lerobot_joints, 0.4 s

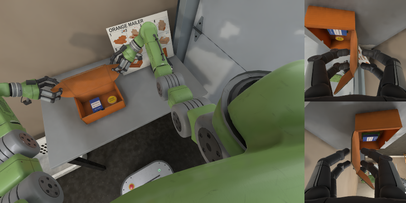R joints 11 38 20 45 95 -125 -130, 672 -110 988, 11 76 -64, -99 11 -4, 26, tips 19 -21 146, 18 21 147, -18 21 146, -18 -21 146. L joints 18 39 29 28 94 -124 -140, 671 185 978, 13 -76 -64, 99 14 4, 26, tips 18 21 131, 18 -21 130, -18 -21 131, -18 21 131. Torso joints 720. Base. Camera 95 -31 1550, 44 -24 -86, -47 -88 0
{"right_j1.pos": 10.5, "right_j2.pos": 38.3, "right_j3.pos": 19.6, "right_j4.pos": 45.4, "right_j5.pos": 95.2, "right_j6.pos": -124.9, "right_j7.pos": -130.3, "right_grip.pos": 21, "right_thumb_x.pos": 18.5, "right_thumb_y.pos": -20.8, "right_thumb_z.pos": 146.2, "right_index_x.pos": 18.4, "right_index_y.pos": 21.3, "right_index_z.pos": 146.6, "right_middle_x.pos": -18.4, "right_middle_y.pos": 20.9, "right_middle_z.pos": 146.4, "right_ring_x.pos": -18.4, "right_ring_y.pos": -20.6, "right_ring_z.pos": 146.1, "left_j1.pos": 17.8, "left_j2.pos": 38.6, "left_j3.pos": 29.1, "left_j4.pos": 28.3, "left_j5.pos": 94.0, "left_j6.pos": -123.9, "left_j7.pos": -140.2, "left_grip.pos": 21, "left_thumb_x.pos": 18.4, "left_thumb_y.pos": 21.2, "left_thumb_z.pos": 130.7, "left_index_x.pos": 18.4, "left_index_y.pos": -21.0, "left_index_z.pos": 130.5, "left_middle_x.pos": -18.4, "left_middle_y.pos": -21.3, "left_middle_z.pos": 130.8, "left_ring_x.pos": -18.4, "left_ring_y.pos": 21.2, "left_ring_z.pos": 130.5, "t1.pos": 720.0, "forward.pos": 0.0, "left.pos": 0.0, "turn_left.pos": 0.0}

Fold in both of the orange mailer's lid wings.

{"right_j1.pos": 10.6, "right_j2.pos": 38.4, "right_j3.pos": 19.6, "right_j4.pos": 45.4, "right_j5.pos": 95.2, "right_j6.pos": -124.9, "right_j7.pos": -130.3, "right_grip.pos": 14, "right_thumb_x.pos": 18.5, "right_thumb_y.pos": -16.9, "right_thumb_z.pos": 146.2, "right_index_x.pos": 18.4, "right_index_y.pos": 16.3, "right_index_z.pos": 146.6, "right_middle_x.pos": -18.4, "right_middle_y.pos": 15.9, "right_middle_z.pos": 146.4, "right_ring_x.pos": -18.4, "right_ring_y.pos": -16.6, "right_ring_z.pos": 146.1, "left_j1.pos": 17.8, "left_j2.pos": 38.7, "left_j3.pos": 29.0, "left_j4.pos": 28.3, "left_j5.pos": 94.0, "left_j6.pos": -123.9, "left_j7.pos": -140.2, "left_grip.pos": 14, "left_thumb_x.pos": 18.4, "left_thumb_y.pos": 17.2, "left_thumb_z.pos": 130.7, "left_index_x.pos": 18.4, "left_index_y.pos": -16.0, "left_index_z.pos": 130.5, "left_middle_x.pos": -18.4, "left_middle_y.pos": -16.3, "left_middle_z.pos": 130.8, "left_ring_x.pos": -18.4, "left_ring_y.pos": 16.2, "left_ring_z.pos": 130.5, "t1.pos": 720.0, "forward.pos": 0.1, "left.pos": 0.0, "turn_left.pos": 0.0}
